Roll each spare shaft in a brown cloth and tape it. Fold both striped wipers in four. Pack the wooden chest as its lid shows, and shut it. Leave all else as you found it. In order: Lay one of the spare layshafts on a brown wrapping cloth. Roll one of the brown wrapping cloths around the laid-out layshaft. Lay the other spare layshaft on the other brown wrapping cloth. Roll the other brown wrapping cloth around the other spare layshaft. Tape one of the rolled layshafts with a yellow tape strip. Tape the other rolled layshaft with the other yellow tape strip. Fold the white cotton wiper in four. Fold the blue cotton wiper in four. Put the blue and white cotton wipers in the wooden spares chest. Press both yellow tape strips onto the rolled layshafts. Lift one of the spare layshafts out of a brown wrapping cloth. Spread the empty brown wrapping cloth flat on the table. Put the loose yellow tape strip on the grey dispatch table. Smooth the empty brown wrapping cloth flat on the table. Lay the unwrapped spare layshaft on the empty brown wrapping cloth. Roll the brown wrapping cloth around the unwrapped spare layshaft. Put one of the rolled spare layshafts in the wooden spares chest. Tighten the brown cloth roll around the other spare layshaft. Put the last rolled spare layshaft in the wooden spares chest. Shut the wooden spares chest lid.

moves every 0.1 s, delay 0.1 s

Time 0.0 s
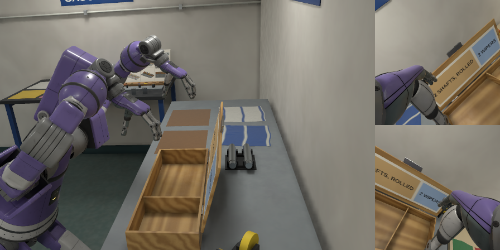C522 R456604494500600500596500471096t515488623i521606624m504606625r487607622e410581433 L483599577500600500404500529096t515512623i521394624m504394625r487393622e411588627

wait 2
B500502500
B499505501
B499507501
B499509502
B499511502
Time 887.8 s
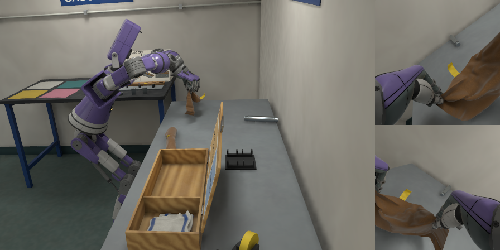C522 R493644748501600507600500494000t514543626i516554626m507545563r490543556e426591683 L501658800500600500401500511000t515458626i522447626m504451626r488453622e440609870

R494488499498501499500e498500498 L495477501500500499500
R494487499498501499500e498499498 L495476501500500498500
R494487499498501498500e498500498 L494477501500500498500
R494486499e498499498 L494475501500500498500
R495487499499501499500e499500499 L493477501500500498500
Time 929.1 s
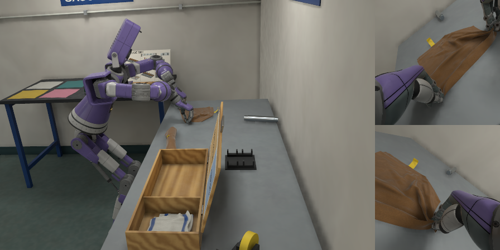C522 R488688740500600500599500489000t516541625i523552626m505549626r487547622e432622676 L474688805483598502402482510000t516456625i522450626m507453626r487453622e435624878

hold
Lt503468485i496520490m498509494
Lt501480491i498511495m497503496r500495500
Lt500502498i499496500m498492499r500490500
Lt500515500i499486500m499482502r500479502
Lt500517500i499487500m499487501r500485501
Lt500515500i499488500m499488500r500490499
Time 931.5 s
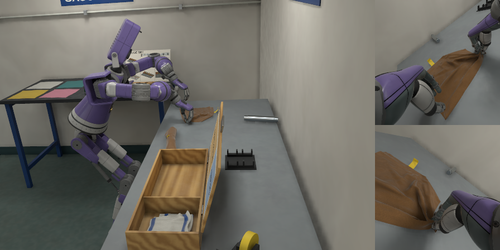C522 R488688740500600500599500489000t516541625i523552626m505549626r487547622e432622676 L480673798493600496405495531024t515473625i521434626m504434625r487433621e432619880

L520499472496513498500e516497483
L520499472496512499500
L519500472496511499500
L520500471496511498500
L520499472496511498500
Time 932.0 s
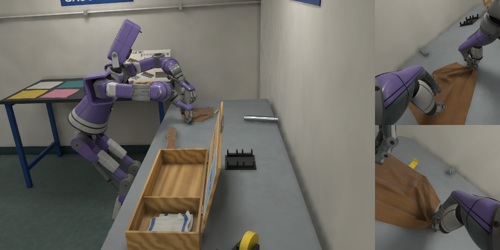C522 R488688740500600500599500489000t516541625i523552626m505549626r487547622e432622676 L492673783494599490415501553024t515473625i521434626m504434625r487433621e442619869

L520500472496512498500
L520500473496512499500
L521504473497510499500
L522507473497509499500e514505473
L520513474497508500500e512509474
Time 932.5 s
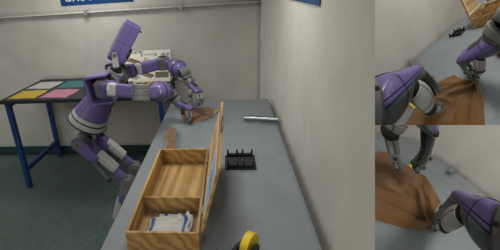C522 R488688740500600500599500489000t516541625i523552626m505549626r487547622e432622676 L503674768493599486428505569024t515473625i521434626m504434625r487433621e451622857

L519515477498507500500
L517517480498506500500
L515515482498505499500
L511512487498504499500
L508509491
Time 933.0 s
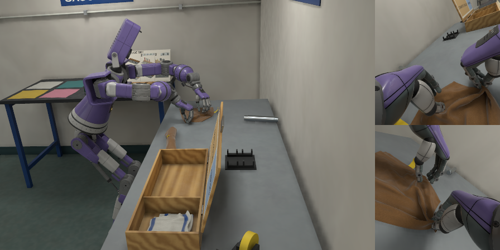C522 R488688740500600500599500489000t516541625i523552626m505549626r487547622e432621676 L512682759492598483436508576024t515473625i521434626m504434625r487433621e456629845

L504504496
L501501499500500500500
hold
hold
L500501500
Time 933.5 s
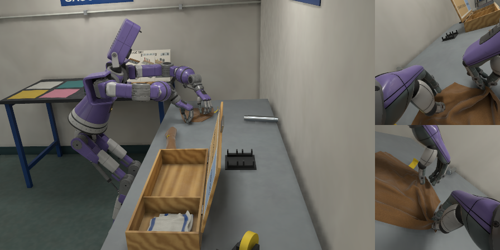C522 R488688740500600500599500489000t516541625i523552626m505549626r487547622e432621676 L513683758492598483436508576024t515473625i521434626m504434625r487433621e456630843

hold
hold
L501500500
hold
hold
hold
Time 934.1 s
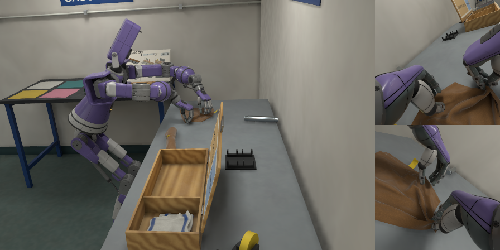C522 R488688740500600500599500489000t516541625i523552626m505549626r487547622e432621676 L513683758492598483436508576024t515473625i521434626m504434625r487433621e456630843

R500501500 L500502500
L500505500
R499502500 L500509500
R499503500 L500511500
R499504500 L500511500
R499504500 L500510500
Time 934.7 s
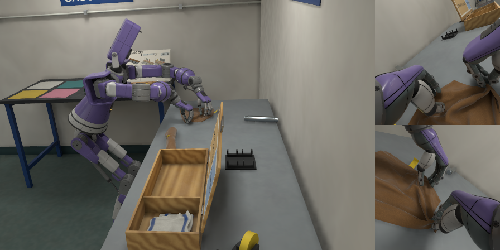C522 R488689740500600500599500489000t516541625i523552626m505549626r487547622e432622676 L513686758492598483436508576024t515473625i521434626m504434625r487433621e456632843

L500509500
R499504500 L500507500
L500504500
L500503500
hold
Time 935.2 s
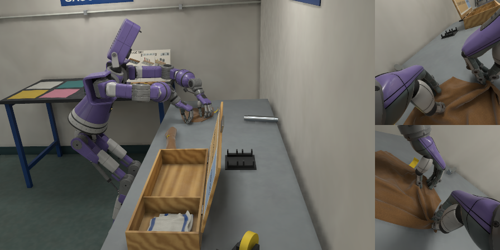C522 R488689740500600500599500489000t516541625i523552626m505549626r487547622e432622676 L513689758492598483436508576023t515472624i521434626m504434625r487433621e456634842

hold
R499504500500500500500t503529486i496482492m500490495r500501500 Lt499501500
R500504500500500499500t501514494i498495498m499500498r500507500
R500504500500500498500t500496499i498506499m499509499r500512500
R501504500500500497500t499490499i497512499m499516501r500514500
R501503499500500496500t500488500i499513500m499513499
R501502499499500495500t500487501i499510500m499508500r500506500
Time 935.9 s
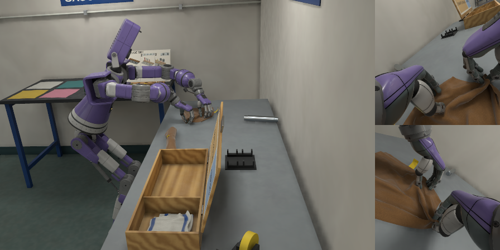C522 R488690740504600500599496489007t515537623i521559625m505559626r487560622e432623676 L513689758492598483436508576024t515473624i521434626m504434625r487433621e456634842

R501502500499500495500t500489501i500502500m499504499
R501502500499500496500t499491501m500500501
Rt500495501i500499500r500499500
R500503500500500498500t500504500i500498499m500498500r500496500
Rt501512498i500494498m500497498
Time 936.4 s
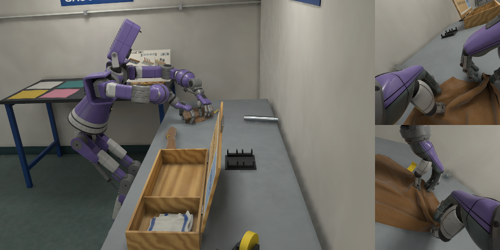C522 R489689740511599499599489489019t515530623i521564625m504564626r487563622e431624675 L513689758492598483436508576024t515473624i521434626m504434625r487433621e456634842

Rt502518495i500491497m500496497
R501503499t502514496i500494498m500497498
Rt500505499i500498500m500498500r500499500
Rt500498501i500501501m500500501
Ri500504502m500506502r500507499
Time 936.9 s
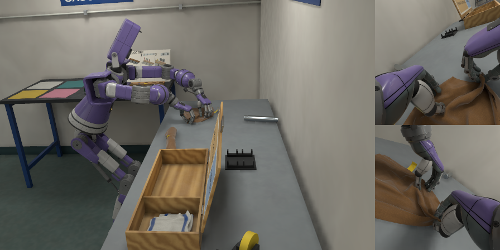C522 R489690740512599499599488489000t516543621i521558624m504560624r487560622e431625675 L513689758492598483436508576024t515473624i521434626m504434625r487433621e456634842

Ri499508501m500508501r501507500
Ri499513503m501511503r502513503
Ri499513502m501513503r501513502
Ri500513502m500513503r500513502
Ri500513500m500513502r500513501
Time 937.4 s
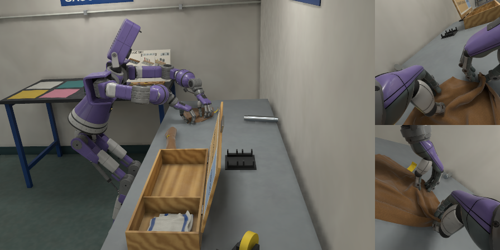C522 R489690740512599499599488489017t516542621i520572627m505573627r489574624e431624675 L513689758492598483436508576024t515473624i521434626m504434625r487433621e456634842

Ri501513500m500513501r499513500
Ri501513499m500514501r499513500
Ri501513499m500514500r499513499 Lt499500500
Ri500513498m500514499r500513498
Ri500513497m500514498r500513497
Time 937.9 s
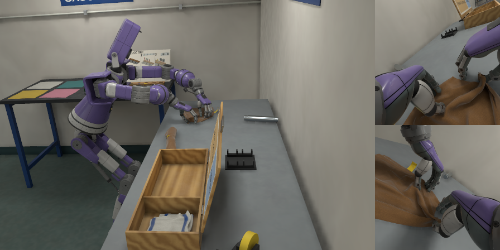C522 R489690740512599499599488489040t516541621i521595626m504596629r488597624e431624675 L513689758492598483436508576024t515473624i521434626m504434625r487433621e456634842

Ri500510498m500513498r499513497
Ri500507498m500512497r499512497
Ri500504499m500510497r499509498
Ri500505499 Lt498500501
R500502500i500503499r500502499
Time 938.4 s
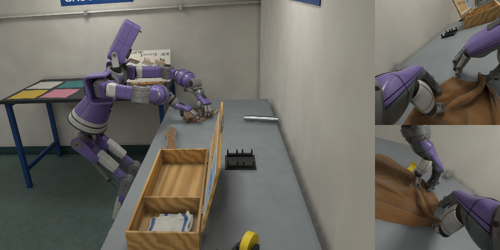C522 R489690740512599499599488489054t516541621i521606623m504613625r487613620e431624675 L513689758492598483436508576024t515473624i521434626m504434625r487433621e456634842

Ri500503499
Ri501504498
R501502500i501503500 Lt499501500
hold
Ri500501500 Lt499501499
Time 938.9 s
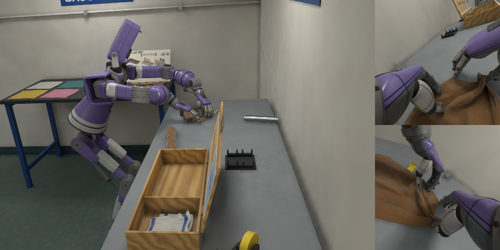C522 R489690740512599499599488489057t516542621i522613621m504615624r487614619e431625675 L513689758492598483436508576024t515472625i521434626m504434625r487433621e456634842

hold
R500502499
R499502499
R497502499
R494502500
R492502500
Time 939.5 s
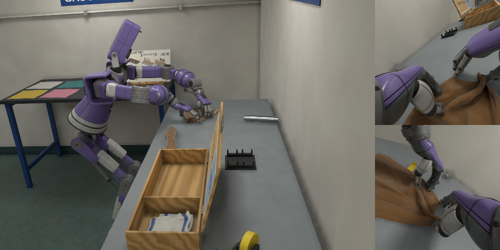C522 R488690740512599499599488489056t517543620i522613621m504615624r487614619e431625675 L513689758492598483436508576024t515473624i521434626m504434625r487433621e456634842

R490502500
R489501499
R488501499
R488501499
R489501500e498497498 Lt499500501
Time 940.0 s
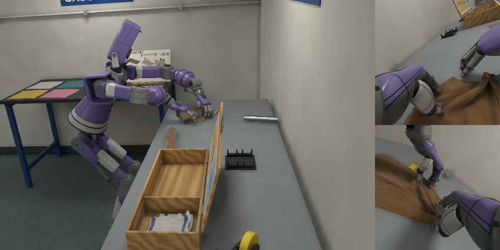C522 R482690740512599499599488489056t517544620i522613621m504615624r487614619e429625673 L513689758492598483436508576024t515473624i521434626m504434625r487433621e456634842

R491501499
R493501499
R495501499
hold
hold
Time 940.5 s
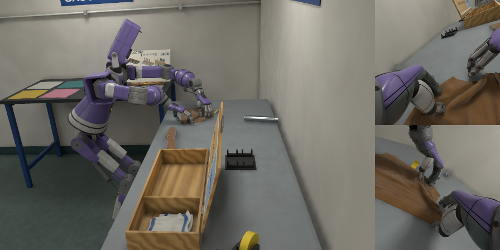C522 R479690739512599499599488489056t517543620i522613621m504615624r487614619e428624672 L513689758492598483436508576024t515473625i521434626m504434625r487433621e456634842

Lt499501500
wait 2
R499501500
R498501500499500499500
R497501500499500497500 Lt499501499
R496501501499500496500
R495501500499500496500
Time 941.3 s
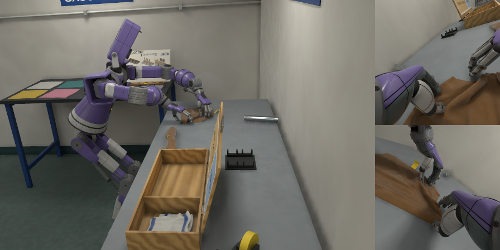C522 R478690739515599498598485489056t517543620i522613621m504615624r487614619e428625672 L513689758492598483436508576024t515473624i521434626m504434625r487433621e456634842

R493501500499500496500
R492502500499500495500 Li500502499r500502500
R491501500500500495500 Lt500496500i500504499m500501500r500506500
R490501500500500496500 Lt501492499i500506499m500502500
R489501500500500497500 Lt501489498i500506499m500503499
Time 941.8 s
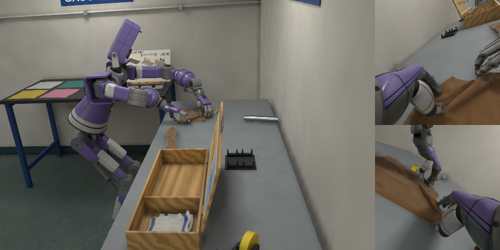C522 R473690739523597498597477489056t517544620i522613621m504615624r487614619e427627671 L513689758492598483436508576019t515470623i521437625m504435625r487438621e456634842

R488501500499500498500 Lt500492498i500505499m500503499r500503500
R487501500499500498500 Lt500498500i500502500m500502500r500503500
R487501500 Lt499509502i500493501m500497501r500494500
R489501500500500499500
R492501500 Lm500496501r501491500
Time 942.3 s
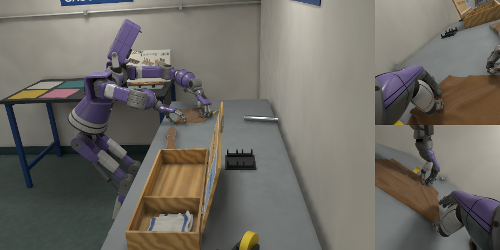C522 R467690739527596497596473490056t517544620i522613621m504615624r487614619e426629670 L513690758492598483436508576017t516468623i521436625m504435625r487436621e456634842

R495501500 Lt499507502r500497500
R497501500500500500500
Lt499506501m500501500r500501500
Lt499506501m500501500
hold
R500500500 Lt498506501
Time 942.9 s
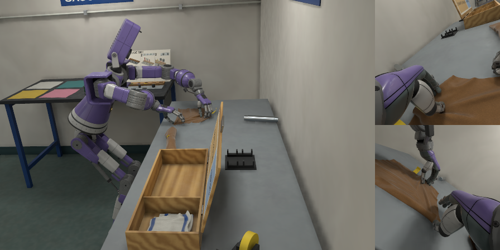C522 R466690739527596497596473490055t517544620i522613621m504615624r487614619e426630670 L513689758492598483436508576022t516471624i521434625m504434625r488433621e456634842

R500497500500500501500
R501493501500500503500
R501489503501500506500
R501486505501500509500 Lt498505501
R500487506502500511500
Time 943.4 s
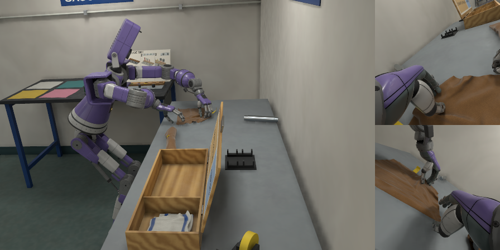C522 R466688739523597498597477490058t516542621i522613621m504615624r487614619e426627670 L513689758492598483436508576023t516473624i521434625m504434625r488433621e456634842

R500490508502500512500
R500492510502500513500
R501493512502500513500e508487509
R501495514502500513500e510488512
R501496515502500513500
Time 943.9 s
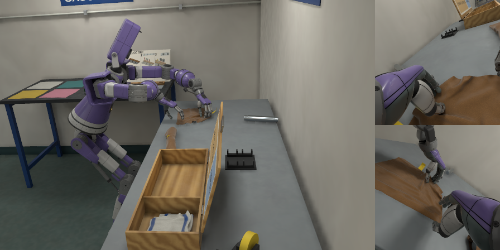C522 R464683744499600500599501489058t516541621i522613621m504615624r487614619e430619674 L513689758492598483436508576024t515474625i521434625m504434625r488433621e456634842

R500497515502500512500 Lt498503500
R500497513502500510500
R500499510501500508500
R501500508501500506500
hold
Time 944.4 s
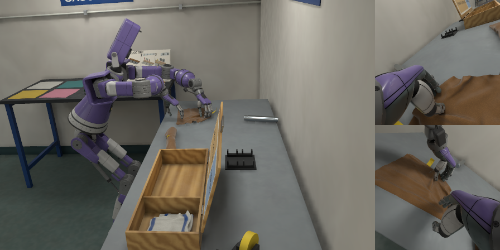C522 R463681751482598502598519489058t516541621i522613621m504615624r487614619e433618679 L513689758492598483436508576024t515474624i521434625m504434625r488433621e456634842

hold
R500500500 Lt498502501
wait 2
R500502500
R500505500
R500509500
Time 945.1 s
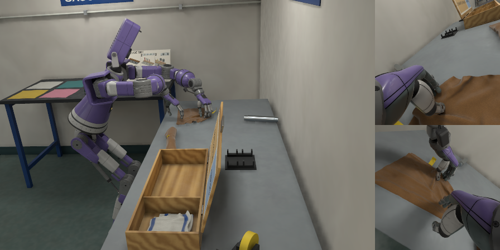C522 R463681752479598503597521489058t516541621i522613621m504615624r487614619e434618679 L513689758492598483436508576024t515473625i521434625m504434625r488433621e456634842

R499510500
R495510501
R491507502500500501500 Lt498502500
R488504502
R487501502500500501500
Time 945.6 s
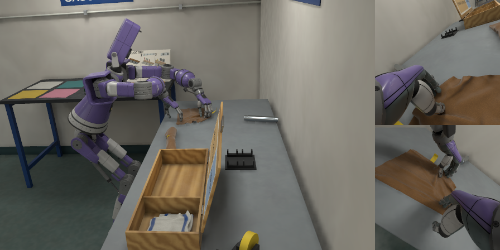C522 R460686752478598502597522489058t516541621i522613621m504615624r487614619e434620680 L513689758492598483436508576024t515473625i521434625m504434625r488433621e456634842

R486500502500500501500
R486500502 Lt499501500
R485500502500500501500
R485500502
R486500502500500501500
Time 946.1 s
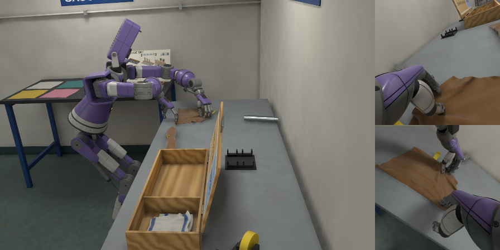C522 R453686753477597502597523489058t516541621i522613621m504615624r487614619e434621680 L513689758492598483436508576024t515473624i521434625m504434625r488433621e456634842

R486500503e502496503
R487499502500500501500 Le501500500
R489499502
R492499501500500501500
R494501501
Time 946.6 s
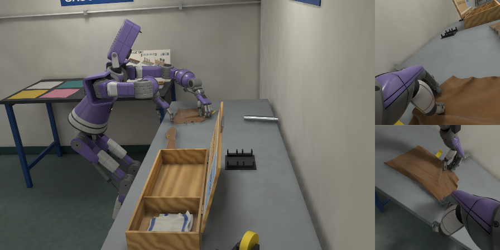C522 R446685754477597503597524489058t516541621i522613621m504616624r487614619e435619681 L513689758492598483436508576024t515473624i521434625m504434625r488433621e456634842

hold
hold
Lt499501500
hold
Rt499480503i499490504m500488501r501490502 L500502500t499504500i500497500m500496500r500497500
R501496499t499478503i499485504m500482501r501484502 L500498500t499511500i500491500m500491500r500491500
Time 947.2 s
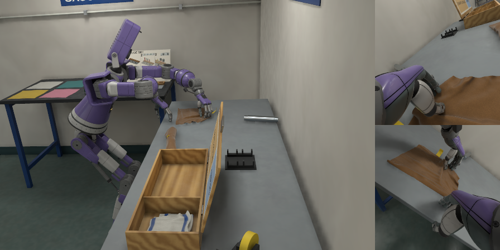C522 R445686754476597502596524489059t516538622i522611622m504613625r487612620e435619681 L513689758492598483436508576025t515473624i521433625m504433625r488432621e456634842

R502492498i499483503m500481500r501483502 L500491500t499518500i500486500m500486500r500488500
R503486497i500488501m500488500r500486501 L500482500t499518499r500489500
R503483496i500489500m500488500r500487500 L500474500t501507500
R504479493i500488500m500487500r500488500 L500468502501501499500t501499500
R505476490i500488500m500488500r500488500 L500466505503502497500
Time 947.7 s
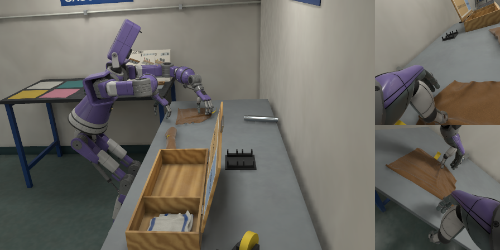C522 R446680753476597503596524489056t515519624i521590625m504590625r488589621e433616679 L513681758492598483436508576056t514491624i521420625m504420625r488419621e456631843

R505477487500500499500i500488500m500488500r500488500 L500468512505503496500e498477507
R504478485500500498500t500501500i500499500m499500500r500496500 L500471520505504496500
R503480482500500497500t501513498i500495500m500499500r500498500 L500475527505504496500t500499500
R502482480499500497500t499500500i500496500m500497500r500497500 L500480530506504496500
R501484478499500497500t500505499i500493499m500496500 L500485532506504496500
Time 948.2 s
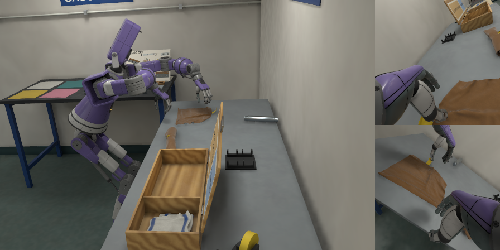C522 R449668745479598503597521489039t516525624i521578626m504580625r488578622e426611672 L513667768498600491441506581053t515487624i521420625m504419625r488419621e454621848

R502484477t501513497i500488498m500491499 L500488533506504496500
R502485477500500498500t500495500i500499500m500497500 L501493535505503496500
R502486478499500497500 L502495535504503496500e490496521
R503486477499500497500t499488502 L502497536504503497500e488496522
R503486476499500498500i500502500 L502497537505503497500e488496521
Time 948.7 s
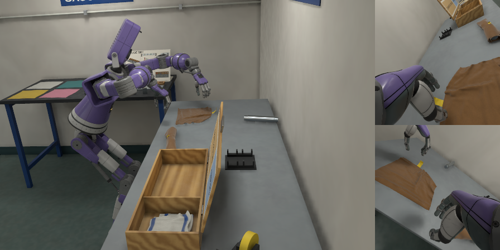C522 R450660733484599502598516489037t515522624i521573625m504574625r488575622e415610662 L513662785505600500446502584052t515487624i521420625m504419625r488419621e449619859

R504486477499500497500i500501500 L501497536505503497500
R505486477499500496500e477501488 L502497536504503497500
R507486478499500495500e477499489 L502498536504503497500
R508487478499500495500 L503499536504503497500
R508489477499500495500 L503500535504503497500
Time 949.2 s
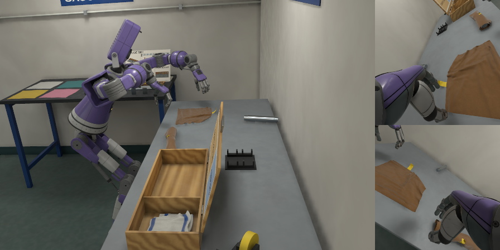C522 R454653722491600501599509489040t515519624i521574625m504574625r488575622e403610655 L513660804511599508451498587052t515487624i521420625m504419625r488419621e442618869

R508488477499500495500 L503499535504503497500
R508490479499500496500 L502500532503502498500
R508492483500500497500 L502500528503502498500
R506494487500500497500 L502500523
R504496490 L501500515502501499500
